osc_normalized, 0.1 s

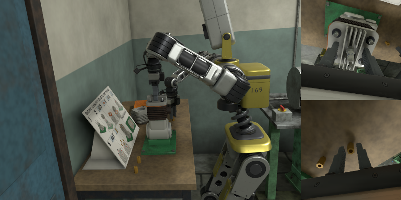R 298 -331 30, 0 0 -100, -50 -87 0, 25. L 360 -42 244, 0 0 -100, -1 -100 0, 52. Base. Camera 234 1195 616, 12 -95 -30, -99 -10 -8

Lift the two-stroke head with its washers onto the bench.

[0.003, -0.001, 0.040, 0.000, 0.002, -0.014, 0.54, -0.002, 0.000, -0.001, 0.000, 0.000, 0.000, 0.58, 0.000, 0.000, 0.000]
